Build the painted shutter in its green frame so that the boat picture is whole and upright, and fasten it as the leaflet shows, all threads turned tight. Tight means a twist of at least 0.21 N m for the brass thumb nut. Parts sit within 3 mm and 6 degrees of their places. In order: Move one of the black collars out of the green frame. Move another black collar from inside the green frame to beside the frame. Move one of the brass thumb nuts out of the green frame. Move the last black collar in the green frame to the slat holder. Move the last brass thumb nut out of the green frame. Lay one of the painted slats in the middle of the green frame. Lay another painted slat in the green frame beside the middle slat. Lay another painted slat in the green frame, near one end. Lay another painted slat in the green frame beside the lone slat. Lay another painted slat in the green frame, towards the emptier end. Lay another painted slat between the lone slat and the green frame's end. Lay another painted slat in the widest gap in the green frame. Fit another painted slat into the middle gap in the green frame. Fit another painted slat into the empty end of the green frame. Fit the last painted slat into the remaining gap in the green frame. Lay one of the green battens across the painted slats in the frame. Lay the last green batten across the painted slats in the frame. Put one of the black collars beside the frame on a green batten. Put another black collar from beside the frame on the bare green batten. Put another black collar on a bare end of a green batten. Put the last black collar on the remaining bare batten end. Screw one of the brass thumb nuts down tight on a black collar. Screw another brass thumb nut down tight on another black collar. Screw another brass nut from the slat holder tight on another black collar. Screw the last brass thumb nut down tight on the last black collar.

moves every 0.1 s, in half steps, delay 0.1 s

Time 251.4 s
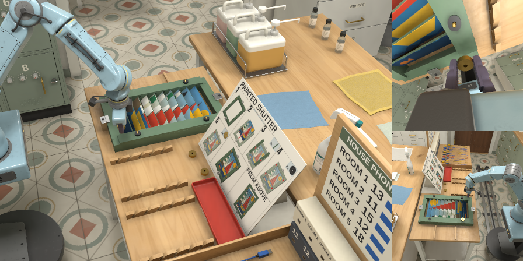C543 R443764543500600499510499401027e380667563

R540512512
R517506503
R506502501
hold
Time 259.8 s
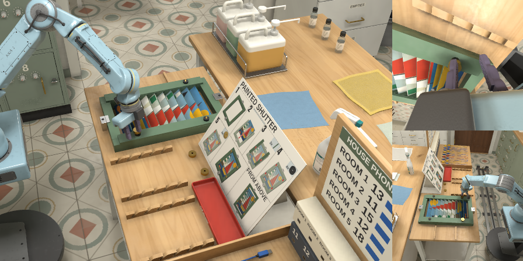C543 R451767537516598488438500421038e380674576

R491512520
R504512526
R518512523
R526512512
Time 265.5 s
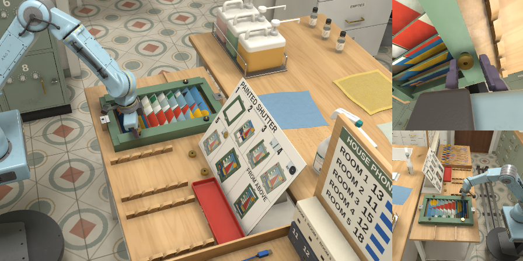C543 R451770545519598501509499400038e380667562

R500500500
hold
hold
hold
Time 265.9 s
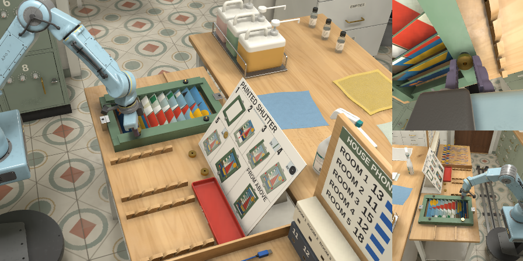C543 R451770545519598501509499400026e380667561

hold
hold
R502500502500516500500
R504500501500532500500
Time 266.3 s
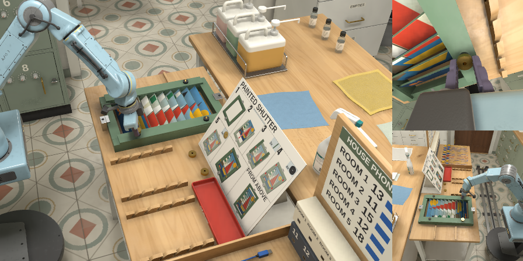C543 R451770545519598501509499400025e380667561

R506500501500538500500e498518539
R506500501500538500500
R506500499500540500500
R506500499500538500500
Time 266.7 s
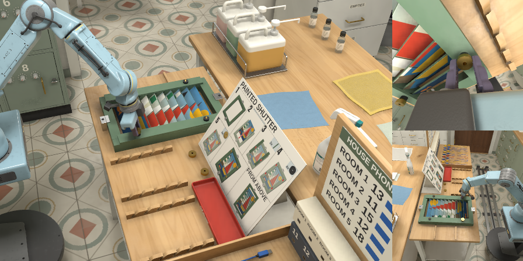C543 R451770544519598496481499402025e380671570

R504500499500526498500
hold
hold
R504500499500522500500
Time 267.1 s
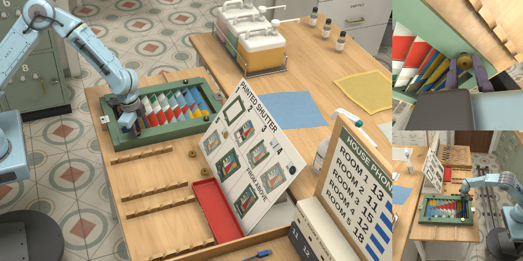C543 R452770544519598493469499405025e380672572

R506500499500538500500
R506500497500544500500
R504500497500542500500
R502500498500526500500
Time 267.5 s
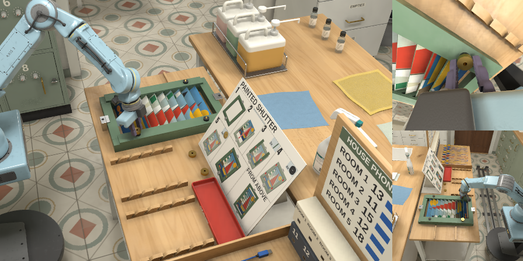C543 R453770544517598489448499415027e381677578

hold
hold
R500500498500504500510
hold
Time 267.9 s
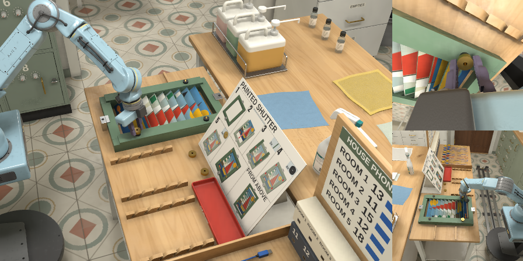C543 R453770544516598488442499419027e381677578

hold
hold
R500496498
R500476500
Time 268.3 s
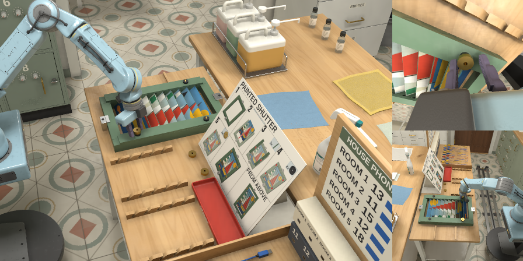C543 R453770544516598488441500420037e381678579

R508458499500498498500
R537474480499488494500e514500484
R568504458496476488500
R585518448496472487500
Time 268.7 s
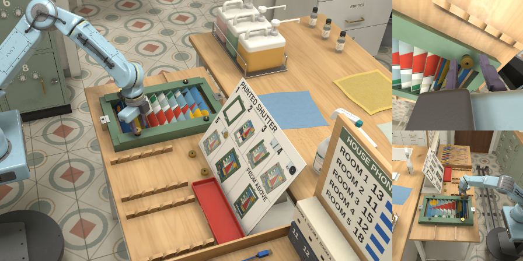C543 R461766540521597488448501415037e384678575

R585514448495470485500
R583516450495470485500
R583516450495470485500
R583516450495470485500
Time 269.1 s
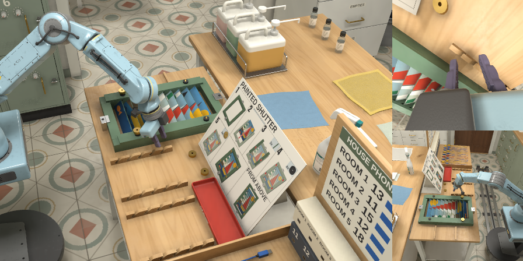C543 R477769530532594491466502406037e392681565

R583516450497472484500
R583516450497472484500
R585514450495470483500
R579514453495472485500
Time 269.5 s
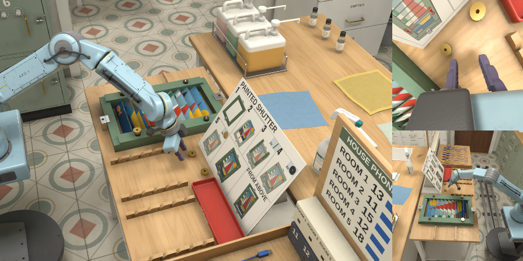C543 R498773517545589497491501400037e405692545

R574514455498474486500
R555512467498480488500
R535506480499488492500
R517500493499494496500
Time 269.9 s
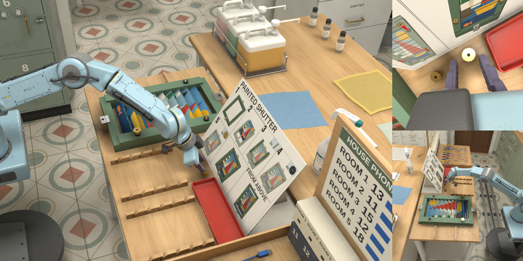C543 R509775510551586502505500400037e411700534

hold
hold
R500500500
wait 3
R500518498
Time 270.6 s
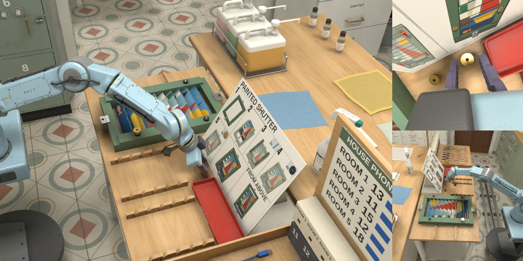C543 R510775509552585503506500400037e411702532

R502534498e508520501
R502536498500498500500e508520501
R500528500
R499516496
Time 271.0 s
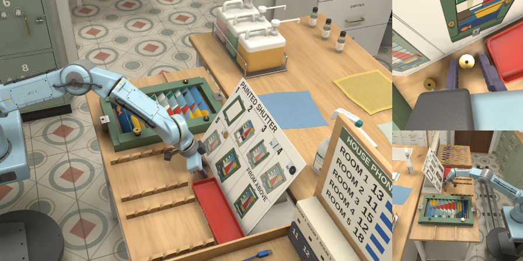C543 R511781509552585503507499400037e413705532

R501508496
R500502498
hold
hold
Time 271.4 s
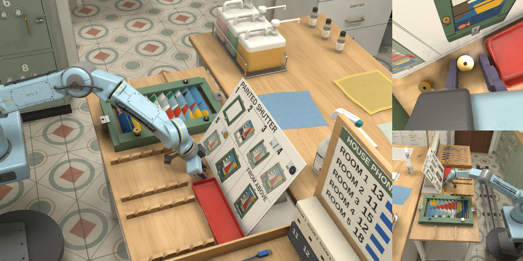C543 R510783508552585503507499400037e413706531

R500500500500500500463
hold
hold
hold
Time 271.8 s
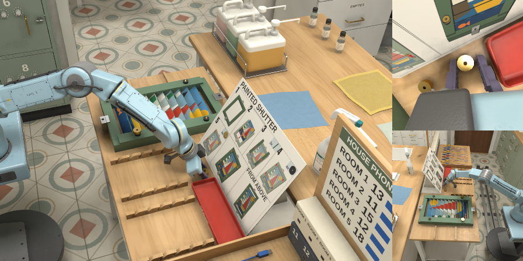C543 R510783508552585503507499400027e413706531

hold
hold
R500496502
R500476500
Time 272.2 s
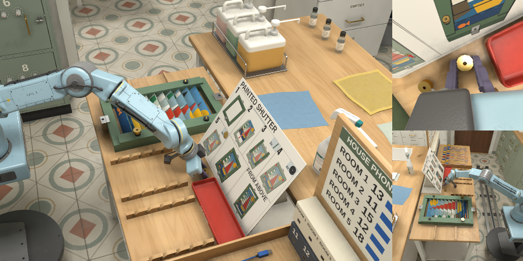C543 R510783508552585503507499400026e413706531

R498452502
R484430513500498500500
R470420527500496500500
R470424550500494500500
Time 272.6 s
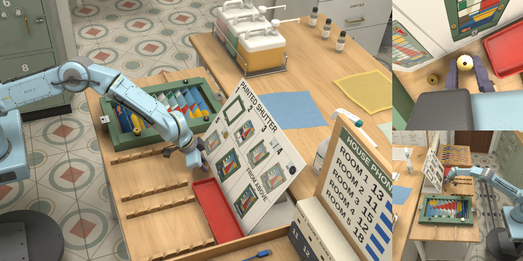C543 R508772510552585504508500400026e408695534

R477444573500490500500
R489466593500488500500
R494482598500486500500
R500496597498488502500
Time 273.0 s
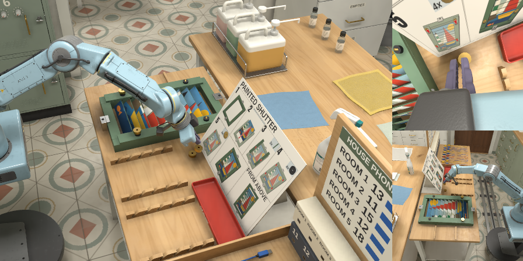C543 R504760527552585508516500401000e403687543

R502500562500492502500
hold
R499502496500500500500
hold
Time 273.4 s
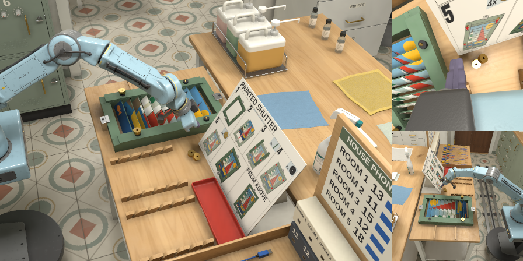C543 R504760538551585510521500402000e403688547

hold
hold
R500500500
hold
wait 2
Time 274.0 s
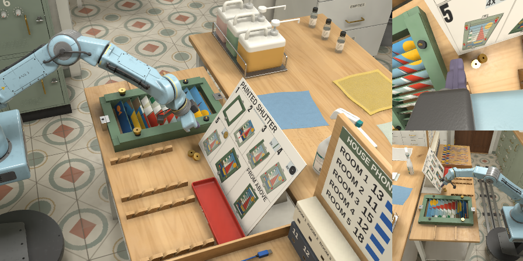C543 R504760538551585510520499402000e403687547

hold
R470494491496496515540
R440488481492494528540
R429482477491492532540
R431484477491492534540
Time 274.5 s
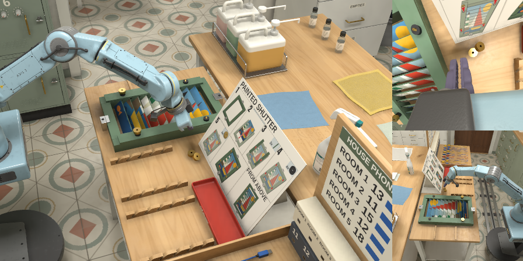C543 R494758535536593508525499403018e400683547

R429484477491492534532
R429482477491492534500
R432484479489492534500
R438486480491492532500
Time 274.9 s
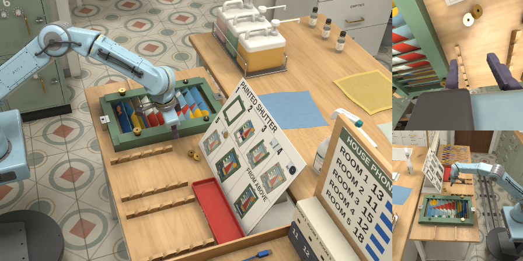C543 R479755530512599503530499405050e397679547

R453488485494494523500
R470492489496498515500
R485496496
R496498499
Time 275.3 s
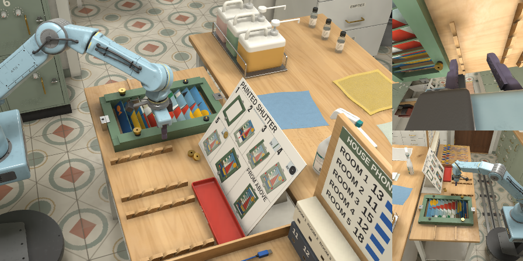C543 R472753528500600500533500406050e395678547

hold
hold
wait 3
R515500455498498500500
R530500412e535534452
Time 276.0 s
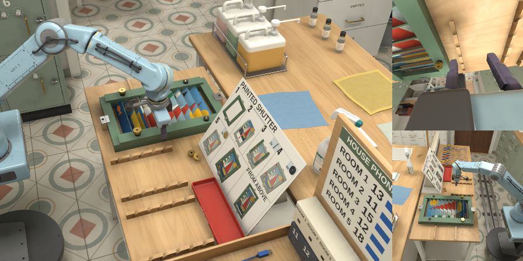C543 R473752525500600499534499406050e397679545

R537500395500500502500e539542439
R534500409e536544437
R525500431
R515502455
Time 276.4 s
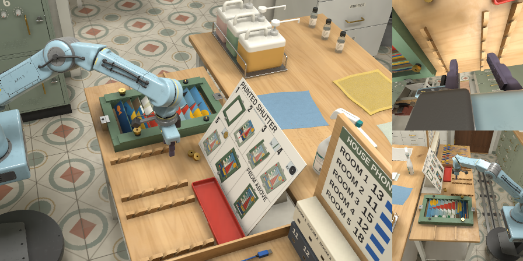C543 R480753504499600499534500406050e404688532

R505500481
R501500494
hold
hold
hold
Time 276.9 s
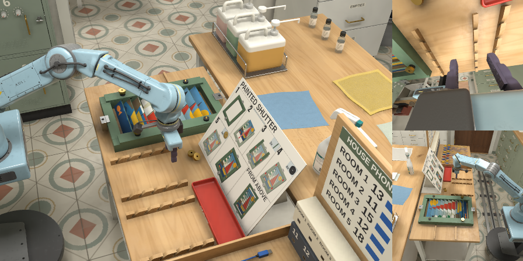C543 R481753502499600499534500406050e405689530

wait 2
R510512514500514498487
R523524531499528494500
R529530538499532494500
R526528534499532494500
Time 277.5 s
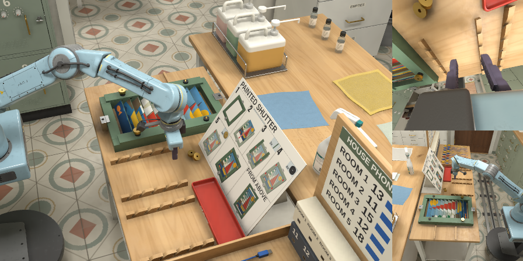C543 R485757507502600499518498402037e407693534

R524528533499532494500
R524530537499532494500
R526530536499532494500
R526530536499532494500
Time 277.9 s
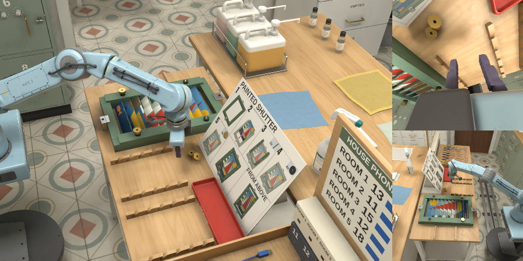C543 R490763515506600497493497400037e410698540

R526528534501532494500
R526528534501532494500
R526530534499532494500
R526528534499532494500
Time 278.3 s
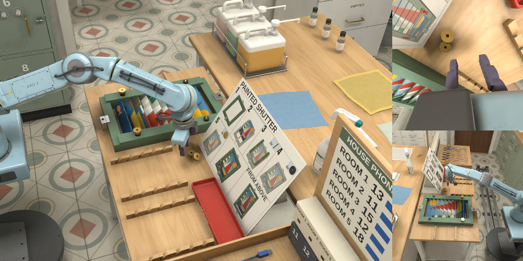C543 R496770522510599495468498405037e412706544

R524528535499530494500
R523526531499528494500
R518520523499522496500
R510512514500514498500
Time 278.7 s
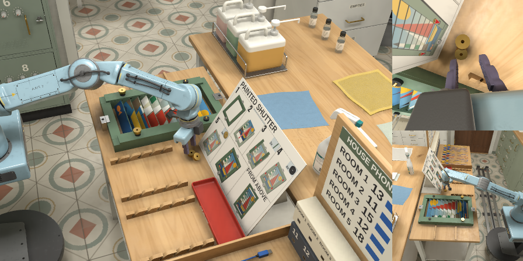C543 R500775529512599492451499413037e414712547

hold
hold
R500500500
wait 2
R502518500
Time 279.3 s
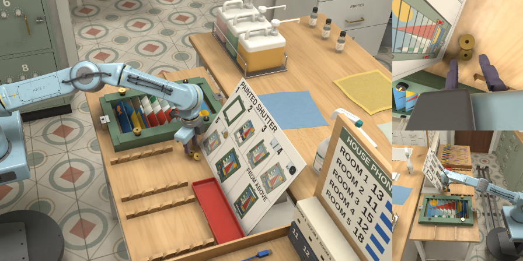C543 R501776530512599491447499415037e415715548

R502534498502500500500
R500538498
R500528498
R500518500
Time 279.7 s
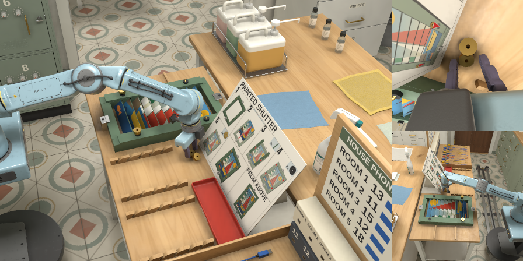C543 R501782530512599492447500415037e416718547

R498508498
R498502498
hold
hold
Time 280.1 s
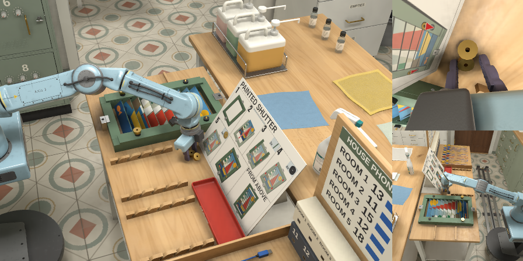C543 R501784529512599492447500415037e416718548

hold
R500500500500500500463
hold
hold
hold
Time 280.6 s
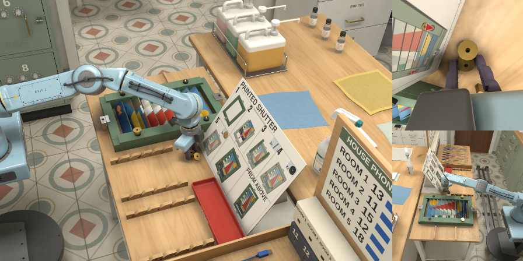C543 R501784529512599492447500415026e416718548

hold
hold
R498498500
R496498503
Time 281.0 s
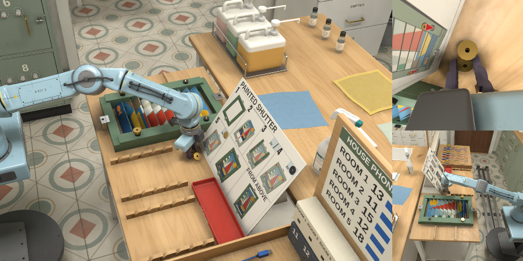C543 R501784529512599492447500415025e416718548

R492498503
R491500506500498500500
R489498506500492500500
R487500504500488500500
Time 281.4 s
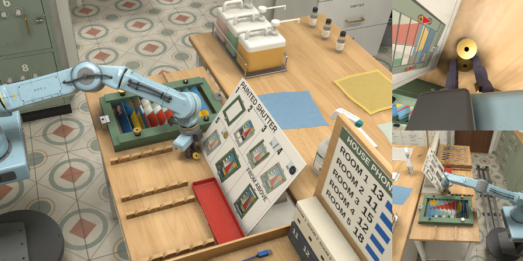C543 R500784530512599493448500415025e415716549

R485500505500482500500e490480516
R485500505500474500500
R484500503500468500500
R483498497500466500500
